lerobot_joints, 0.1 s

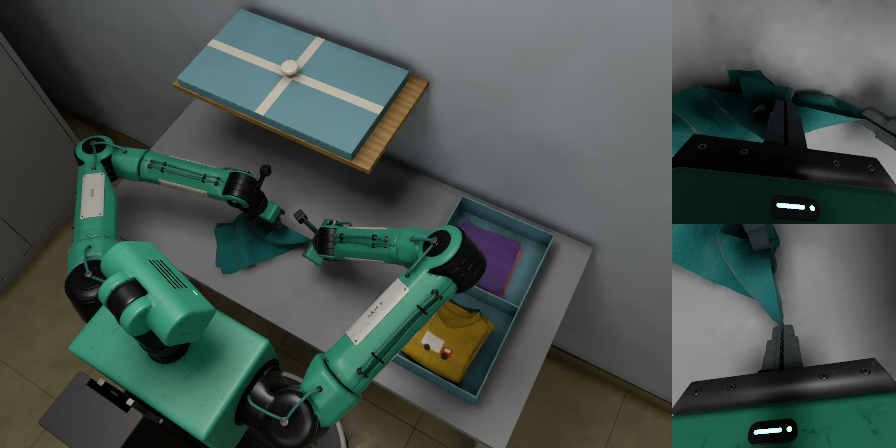R joints 112 20 -132 118 59 -24 28, 507 21 67, 24 49 -84, 97 -6 25, 2. L joints 80 48 -91 123 70 -74 -102, 504 144 66, 20 -18 -96, -1 -98 18, 2. Torso joints 584. Base. Camera -51 -509 1452, 39 32 -86, 52 -85 -8
{"right_j1.pos": 111.9, "right_j2.pos": 19.8, "right_j3.pos": -131.8, "right_j4.pos": 118.3, "right_j5.pos": 59.2, "right_j6.pos": -24.4, "right_j7.pos": 27.8, "right_grip.pos": 2, "left_j1.pos": 79.7, "left_j2.pos": 48.0, "left_j3.pos": -90.9, "left_j4.pos": 123.4, "left_j5.pos": 70.2, "left_j6.pos": -73.5, "left_j7.pos": -102.4, "left_grip.pos": 2, "t1.pos": 584.0, "forward.pos": 0.0, "left.pos": 0.0, "turn_left.pos": 0.0}

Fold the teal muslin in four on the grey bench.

{"right_j1.pos": 108.3, "right_j2.pos": 23.3, "right_j3.pos": -130.3, "right_j4.pos": 118.3, "right_j5.pos": 58.7, "right_j6.pos": -26.3, "right_j7.pos": 23.9, "right_grip.pos": 0, "left_j1.pos": 78.8, "left_j2.pos": 45.1, "left_j3.pos": -91.6, "left_j4.pos": 121.0, "left_j5.pos": 70.7, "left_j6.pos": -73.8, "left_j7.pos": -101.8, "left_grip.pos": 0, "t1.pos": 583.2, "forward.pos": 0.0, "left.pos": 0.0, "turn_left.pos": 0.0}
